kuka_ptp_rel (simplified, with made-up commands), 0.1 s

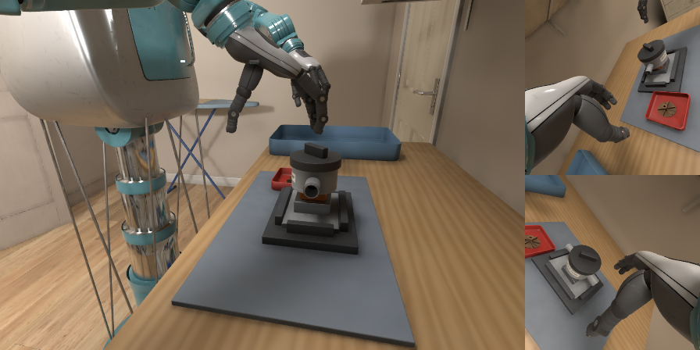R joints 35 54 -53 128 33 -72 47, 405 -199 212, -1 0 -100, 96 28 -1, 96, tips 15 -18 120, 22 111 121, 4 112 122. L joints 67 59 -91 121 39 -41 42, 424 164 210, 9 -7 -99, -79 61 -11, 52, tips 15 -13 125, 22 -80 125, 4 -80 125. Torso joints 476. Base. Camera 488 -627 298, -22 91 -35, 97 23 -2

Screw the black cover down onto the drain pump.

R: PTP_REL {A1 -0.97, A2 3.97, A3 0.54, A4 0.65, A5 3.03, A6 4.41, A7 -3.63}
L: GRIP(51.4)
